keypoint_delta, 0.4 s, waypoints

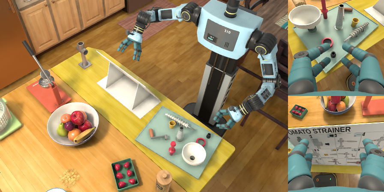R -81 1057 1182, -40 74 -55, -72 12 68, 112, tips 19 -66 131, 19 66 131, -19 66 131, -19 -66 131. L 419 1228 817, -76 63 -15, -23 -4 97, 25, tips 19 20 129, 19 -20 129, -19 -20 129, -19 20 129. Base. Camera 1360, 1 77 63, 100 -1 0

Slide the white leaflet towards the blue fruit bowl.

R545631522498525520500503525i500500500m500500500r500500500 L472549502514521493533517470t500507502i500493502m500493502r500507502 B500500500
